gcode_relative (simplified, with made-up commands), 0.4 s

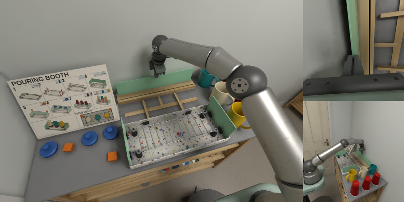R 757 198 131, 24 0 -97, -97 1 -24, 4. Base. Camera 162 392 682, 60 -16 -78, -28 -96 -1

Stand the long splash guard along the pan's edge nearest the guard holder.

G91 G1 X-2.6 Y-0.4 Z12.5 A0.0 B0.8 C0.0 S4.1
